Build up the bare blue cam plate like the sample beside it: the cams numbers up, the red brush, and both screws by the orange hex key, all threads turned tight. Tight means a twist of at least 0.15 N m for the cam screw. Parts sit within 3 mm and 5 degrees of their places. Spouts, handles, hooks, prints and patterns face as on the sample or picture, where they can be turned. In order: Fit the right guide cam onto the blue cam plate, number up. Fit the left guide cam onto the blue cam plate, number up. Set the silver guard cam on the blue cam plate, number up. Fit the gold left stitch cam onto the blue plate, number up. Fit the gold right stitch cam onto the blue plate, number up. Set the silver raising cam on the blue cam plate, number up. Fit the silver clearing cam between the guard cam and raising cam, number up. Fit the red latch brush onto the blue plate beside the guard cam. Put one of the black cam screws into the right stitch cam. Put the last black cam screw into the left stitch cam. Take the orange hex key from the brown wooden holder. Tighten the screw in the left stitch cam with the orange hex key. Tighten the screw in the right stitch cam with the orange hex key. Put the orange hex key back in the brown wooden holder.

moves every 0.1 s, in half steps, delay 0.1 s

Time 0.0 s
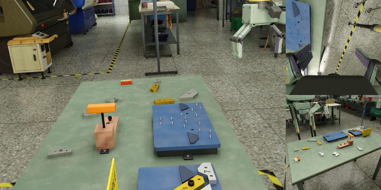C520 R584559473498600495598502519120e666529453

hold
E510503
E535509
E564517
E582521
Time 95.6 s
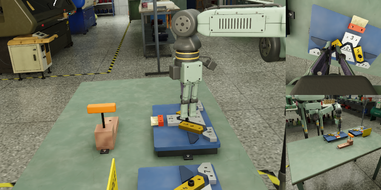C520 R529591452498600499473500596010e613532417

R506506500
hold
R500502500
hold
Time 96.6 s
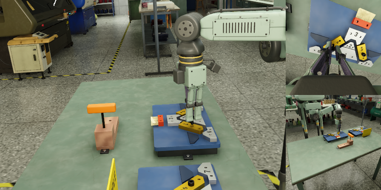C520 R531593451500600500472500596010e614534416

R500514500
R500514500
R500514500
R500512500
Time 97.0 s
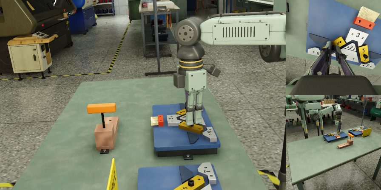C520 R531596451500600500472500596010e614535416

hold
hold
R500502500500498500510
hold
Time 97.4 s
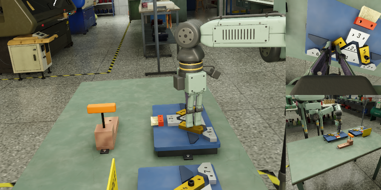C520 R531598451500600500472500596010e614536416

R500500500
hold
hold
hold
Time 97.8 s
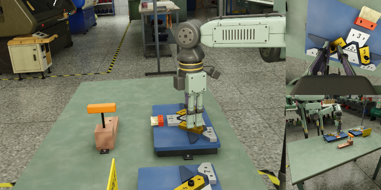C520 R531598451500600500472500596020e614536416

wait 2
R500488500
R500474500500498500540
R492454500496490505540e504468509
R477438500492478512540
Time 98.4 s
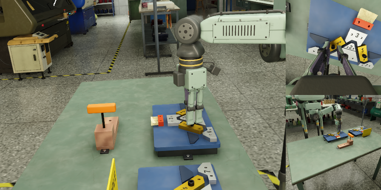C520 R531594451499600500470500595022e614535416

R451428499488464530540e498480506
R422426497486450544540e487492503
R397434496495436542540e453494504
R380446498510428532540e416504504
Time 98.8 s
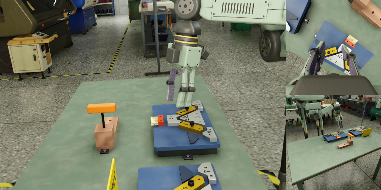C520 R518578450478597488442497582054e613529418

R369462499520426524540
R369476499523426515534
R384488499524436496500
R394498500527444478500e362494555
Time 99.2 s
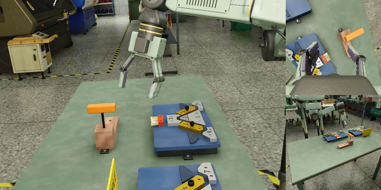C520 R491570450472595487410479538090e592529421

R405508499526454468500e363500568
R415514499519464468500
R435518503511476476500
R460518501503488488500
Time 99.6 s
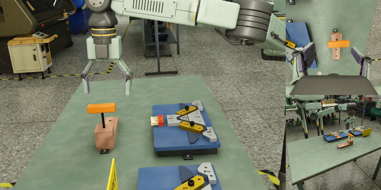C520 R471572450497600499400497505102e563529435

R482512499
R494506498
hold
R498502499500500500500
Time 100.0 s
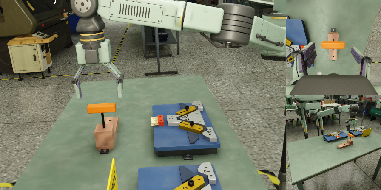C520 R467574450500600500400500501102e555531440

hold
R500500500
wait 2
R502514501
R502530501
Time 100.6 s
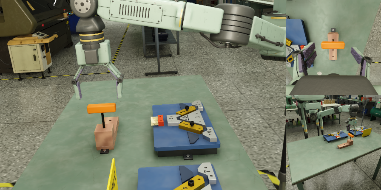C520 R467574450500600500400500501102e555532440

R502542499
R500542500500502500466e505514491
R500532500
R500514500
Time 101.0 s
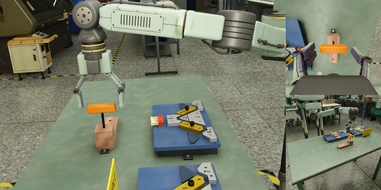C520 R467582450500600500400500502101e556535438

R500504500
hold
hold
R500500500
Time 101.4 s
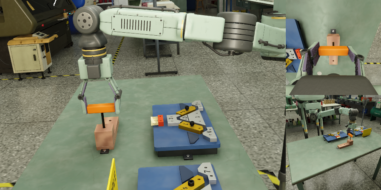C520 R467584450500600500400500502080e556536438

hold
hold
R500488500
R500474500
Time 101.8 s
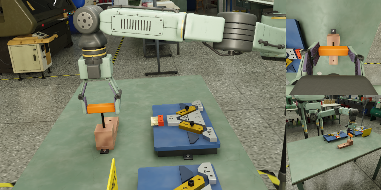C520 R467584450500600500400500502079e556536438

R500448500
R504428501500498500500
R522426502500496500500e515460504
R549434501500492500500e540458484
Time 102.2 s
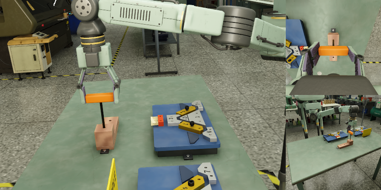C520 R467574450500600500400500502079e555532440

R585452499501486498500e576466459
R616466499501482498500e603470443
R631478499502478499500e617476443
R637486501502476499500e622482451
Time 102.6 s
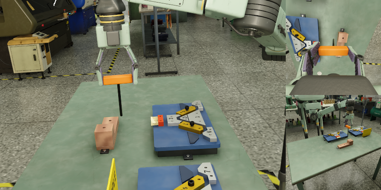C520 R484563450499600499400499492079e571523432

R639498501501476496500e621500454
R635506500501476496500
R627516500503480497500
R608520501502486499500
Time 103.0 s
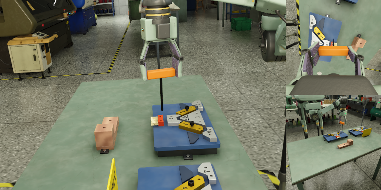C520 R514562450499600499403499475079e597522422

R572518501501492498500
R539514500e536502497
R515508500
R504504499
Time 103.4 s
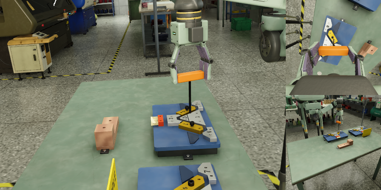C520 R530565451500600499405499468079e613524420

R500502500
hold
hold
R500500500
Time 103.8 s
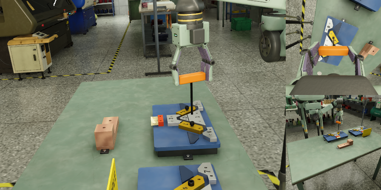C520 R531566451500600500405500468079e613524420

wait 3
R500506500500510500500
R499514502500520500500
R499524502501522498500
R500528500501516498500
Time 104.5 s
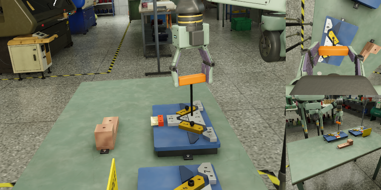C520 R531568451500600500403500475079e613526419

R500522500500508500500
R500516500
R500510500
R500508500
